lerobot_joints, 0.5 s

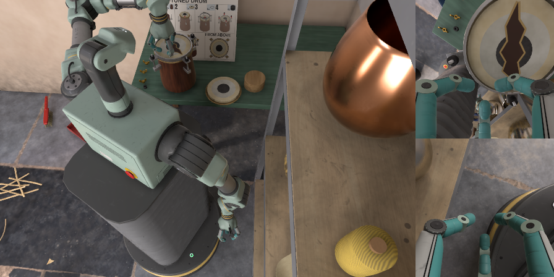R joints 17 20 -108 39 -134 47 117, 88 -314 333, -34 -25 -91, -28 95 -15, 36, tips 0 -26 146, 22 13 147, -22 13 147. L joints 104 47 -91 112 -117 117 31, 446 226 1016, -1 1 -100, 100 7 -1, 34, tips 0 25 133, 22 -13 133, -22 -12 132. Torso joints 337. Base. Camera -224 -482 1839, 42 33 -85, 56 -83 -4
{"right_j1.pos": 16.8, "right_j2.pos": 19.5, "right_j3.pos": -108.4, "right_j4.pos": 38.7, "right_j5.pos": -134.4, "right_j6.pos": 46.7, "right_j7.pos": 116.8, "right_grip.pos": 25, "right_thumb_x.pos": 0.0, "right_thumb_y.pos": -25.7, "right_thumb_z.pos": 146.4, "right_index_x.pos": 22.3, "right_index_y.pos": 12.9, "right_index_z.pos": 146.7, "right_middle_x.pos": -22.5, "right_middle_y.pos": 12.9, "right_middle_z.pos": 146.7, "left_j1.pos": 103.6, "left_j2.pos": 47.1, "left_j3.pos": -91.0, "left_j4.pos": 112.3, "left_j5.pos": -117.2, "left_j6.pos": 117.0, "left_j7.pos": 30.6, "left_grip.pos": 24, "left_thumb_x.pos": 0.0, "left_thumb_y.pos": 24.8, "left_thumb_z.pos": 132.7, "left_index_x.pos": 21.6, "left_index_y.pos": -12.7, "left_index_z.pos": 132.8, "left_middle_x.pos": -21.8, "left_middle_y.pos": -12.4, "left_middle_z.pos": 132.2, "t1.pos": 337.5, "forward.pos": 0.0, "left.pos": 0.0, "turn_left.pos": 0.0}

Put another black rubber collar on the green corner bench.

{"right_j1.pos": 16.8, "right_j2.pos": 19.6, "right_j3.pos": -108.5, "right_j4.pos": 38.8, "right_j5.pos": -134.6, "right_j6.pos": 46.7, "right_j7.pos": 117.0, "right_grip.pos": 25, "right_thumb_x.pos": 0.0, "right_thumb_y.pos": -25.7, "right_thumb_z.pos": 147.0, "right_index_x.pos": 23.0, "right_index_y.pos": 13.0, "right_index_z.pos": 146.6, "right_middle_x.pos": -22.0, "right_middle_y.pos": 13.0, "right_middle_z.pos": 146.6, "left_j1.pos": 99.0, "left_j2.pos": 34.8, "left_j3.pos": -89.3, "left_j4.pos": 104.8, "left_j5.pos": -119.6, "left_j6.pos": 114.9, "left_j7.pos": 43.6, "left_grip.pos": 24, "left_thumb_x.pos": 0.0, "left_thumb_y.pos": 25.5, "left_thumb_z.pos": 132.1, "left_index_x.pos": 21.5, "left_index_y.pos": -12.7, "left_index_z.pos": 132.9, "left_middle_x.pos": -21.8, "left_middle_y.pos": -12.6, "left_middle_z.pos": 132.1, "t1.pos": 337.5, "forward.pos": 0.0, "left.pos": 0.1, "turn_left.pos": 0.0}
